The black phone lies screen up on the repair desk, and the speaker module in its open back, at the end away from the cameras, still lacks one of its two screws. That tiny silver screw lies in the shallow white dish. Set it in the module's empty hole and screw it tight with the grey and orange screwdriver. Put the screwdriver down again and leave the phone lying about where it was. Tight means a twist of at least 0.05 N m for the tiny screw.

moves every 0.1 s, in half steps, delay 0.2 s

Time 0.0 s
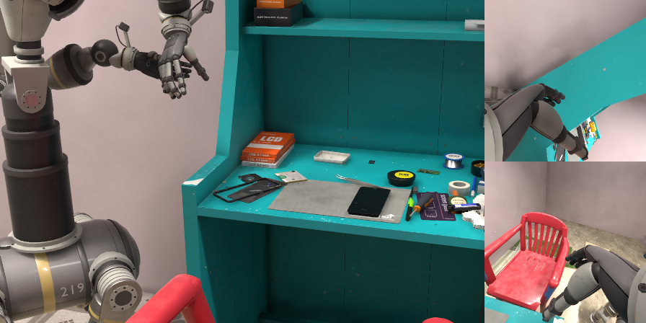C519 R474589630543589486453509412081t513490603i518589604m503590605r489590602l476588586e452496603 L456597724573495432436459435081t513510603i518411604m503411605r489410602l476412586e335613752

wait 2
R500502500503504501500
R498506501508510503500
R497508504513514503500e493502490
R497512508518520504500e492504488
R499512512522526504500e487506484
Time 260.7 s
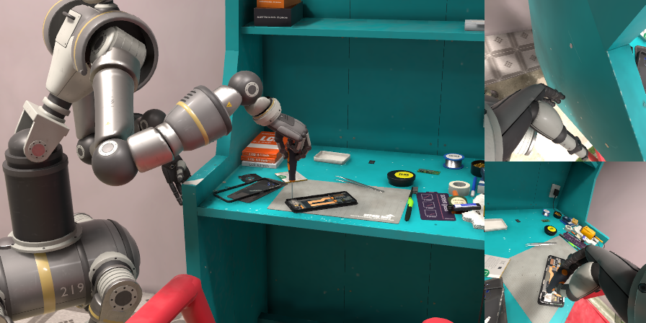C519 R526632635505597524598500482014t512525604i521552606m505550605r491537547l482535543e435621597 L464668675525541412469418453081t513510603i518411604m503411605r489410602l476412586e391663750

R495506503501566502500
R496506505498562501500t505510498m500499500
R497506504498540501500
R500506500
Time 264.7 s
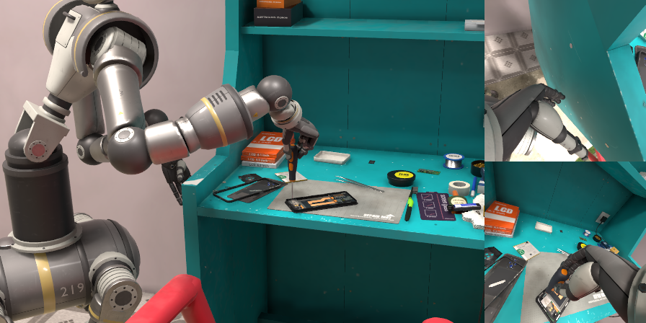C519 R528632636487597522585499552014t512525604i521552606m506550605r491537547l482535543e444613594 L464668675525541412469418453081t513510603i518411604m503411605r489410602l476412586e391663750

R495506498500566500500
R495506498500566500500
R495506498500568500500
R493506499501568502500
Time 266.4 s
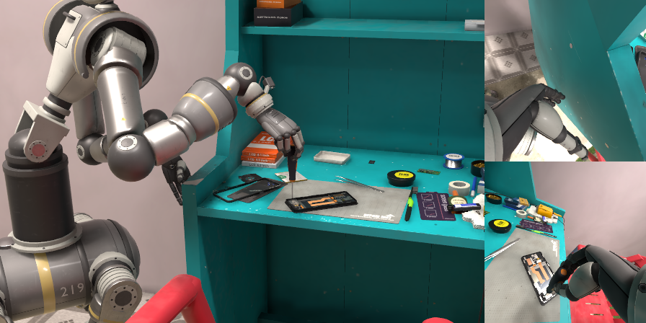C519 R526632636516597518574500433014t513525604i521552606m506550605r491537547l482535543e443618596 L464668675525541412469418453081t513510603i518411604m503411605r489410602l476412586e391663750

R508502498500416500500
R507500501500416500500m499500500
R507500501499416498500
R507502501501416497500
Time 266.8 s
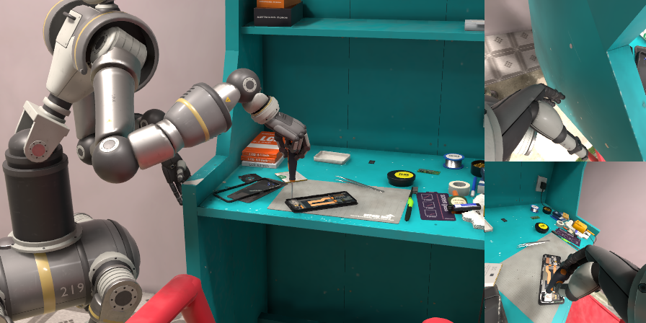C519 R527632635503597525599501487014t515524604i521552606m506549605r491537547l482535543e436618595 L464668675525541412469418453081t513510603i518411604m503411605r489410602l476412586e391663750

R505502502502416499500
R505500504500416500500
R505500506500416500500
R504500507499416498500
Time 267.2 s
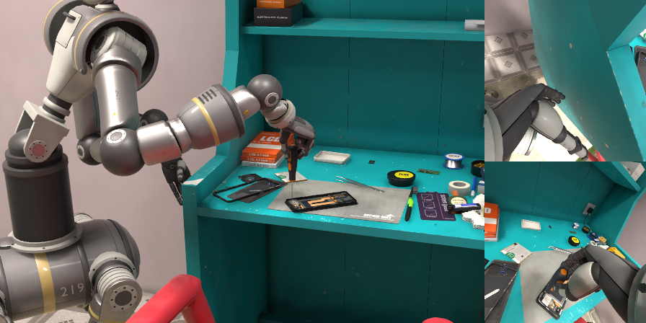C519 R528632636488597523588500547014t514524604i521552606m505549605r491537547l482535543e440614594 L464668675525541412469418453081t513510603i518411604m503411605r489410602l476412586e391663750

R503502505499416498500
R501502506500416500500
R500500504500422500500
R501500502499452498500
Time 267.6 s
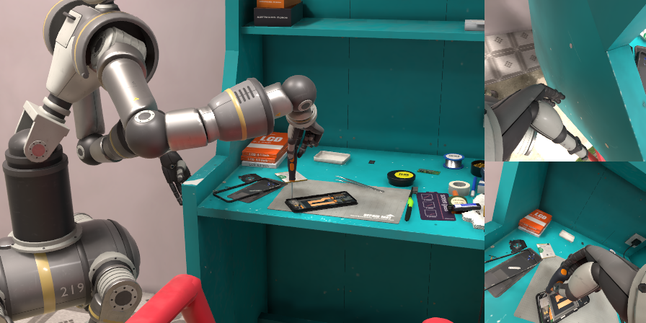C519 R528632637476597509536500593014t514524604i521552606m505549605r491537547l482535543e458601594 L464668675525541412469418453081t513510603i518411604m503411605r489410602l476412586e391663750

hold
R500502500500498500500
Rt501511498m500499500
R500500500
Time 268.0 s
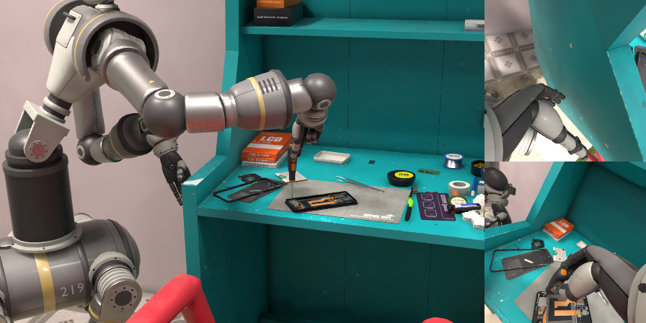C519 R528632637475597504515500599014t514524604i521552606m505549605r491537547l482535543e463595595 L464668675525541412469418453081t513510603i518411604m503411605r489410602l476412586e391663750

hold
R500506500
R500508500500504500500
R499506498500528500500
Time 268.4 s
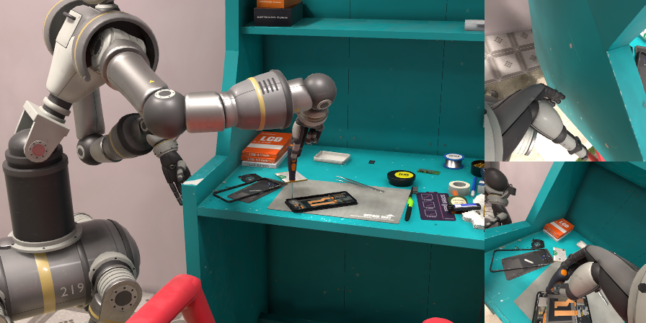C519 R528632637475597504515500599014t513524605i521552606m505549605r491537547l482535543e463595595 L464668675525541412469418453081t513510603i518411604m503411605r489410602l476412586e391663750

R500508496500552500500e453548492
R499508494500564500500e443554493
R497506495501566502500
R497506495501566502500
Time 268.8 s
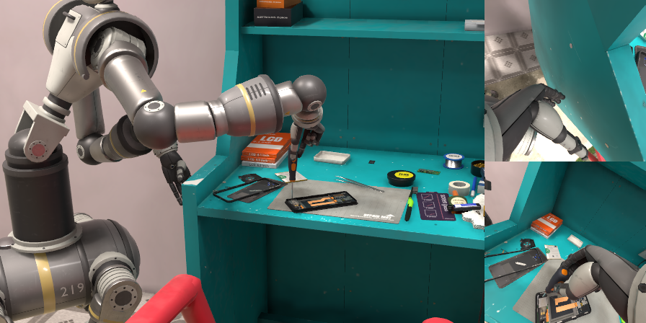C519 R529632636478597512545499589014t512525605i521552606m505550605r491537547l482535543e455603594 L464668675525541412469418453081t513510603i518411604m503411605r489410602l476412586e391663750

R497508495500566500500
R495506496500566500500
R494506496500566500500
R494508496500566500500
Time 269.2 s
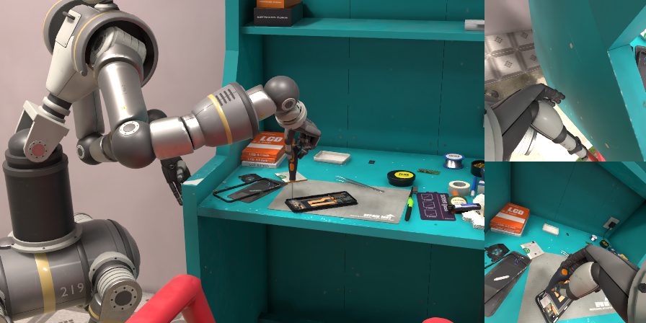C519 R528632636486597521582499558014t512525605i521552606m505550605r491537547l482535543e444612593 L464668675525541412469418453081t513510603i518411604m503411605r489410602l476412586e391663750

R495506498501568502500
R496506497501568502500t504510497
R496508497500566500500
R495506498500566500500
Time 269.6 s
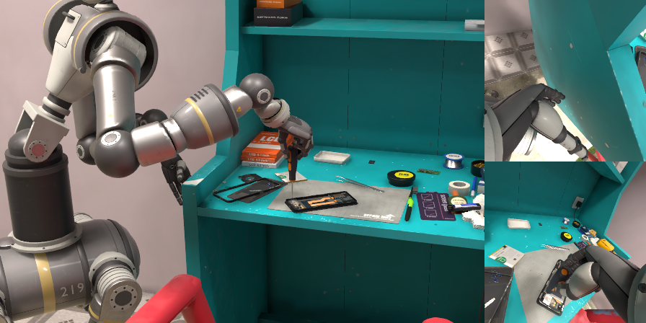C519 R528632635497597525599500512013t512525605i521552606m505550605r491537547l482535543e436615594 L464668675525541412469418453081t513510603i518411604m503411605r489410602l476412586e391663750

R493506499501566502500
R494506501501566502500
R495506503498566501500
R495506503498568501500
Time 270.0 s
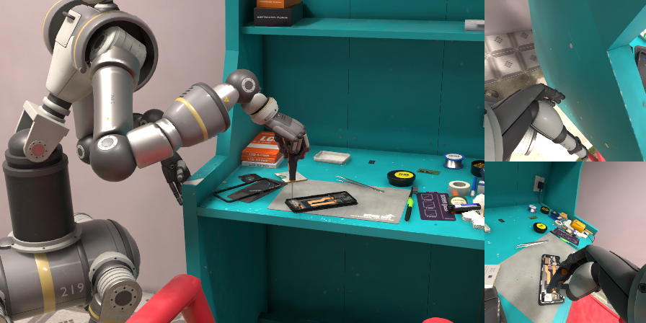C519 R527632635508597524596500470013t512525604i521552606m505550605r491537547l482535543e435617595 L464668675525541412469418453081t513510603i518411604m503411605r489410602l476412586e391663750

R496506502500564500500
R498506501500540500500t505510497i497490497
hold
hold
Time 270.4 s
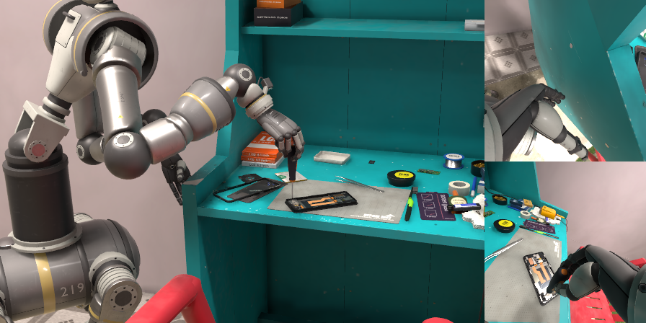C519 R526632636518597518573499431013t512525604i521552606m505550605r491537547l482535543e442616595 L464668675525541412469418453081t513510603i518411604m503411605r489410602l476412586e391663750

hold
hold
R500502500
R500500500501496502500
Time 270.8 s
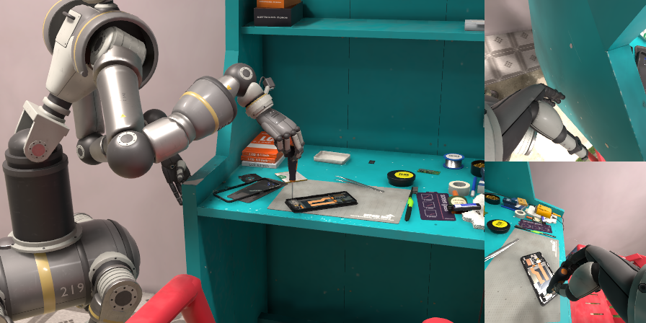C519 R526632635518597517571499430014t513525604i520553606m505550605r491537547l482535543e443616595 L464668675525541412469418453081t513510603i518411604m503411605r489410602l476412586e391663750

R502500499501466502500
R505500497500434500500e453508495
R505500497500420500500
R506502499500416500500t501510498
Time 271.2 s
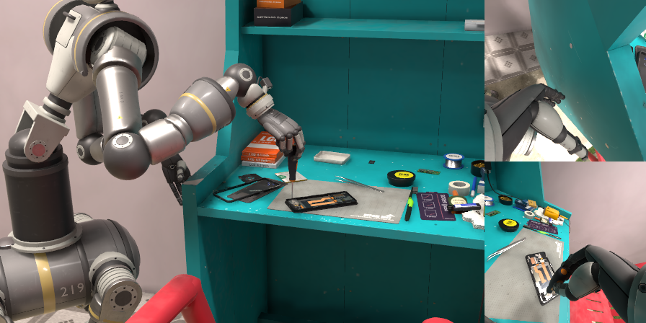C519 R526632636514597521582500443014t515525604i520553606m505549605r491537547l482535543e441617595 L464668675525541412469418453081t513510603i518411604m503411605r489410602l476412586e391663750

R508502498499416498500
R506500499499416498500
R505500502500416500500
R506502504500416500500
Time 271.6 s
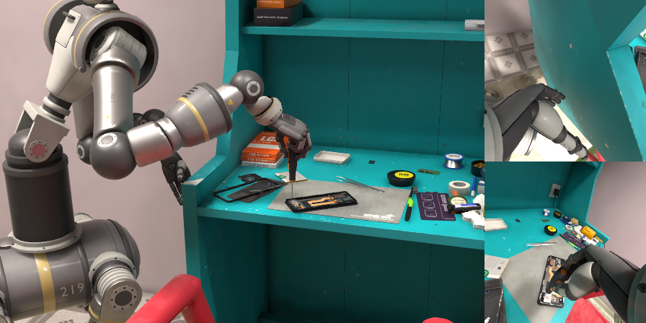C519 R527632635500597525600500502014t515524605i520553606m505549605r491537547l482535543e435616594 L464668675525541412469418453081t513510603i518411604m503411605r489410602l476412586e391663750

R506502504500416500500t500511497
R505502504500416500500
R504502507500416500500
R503502505500416500500
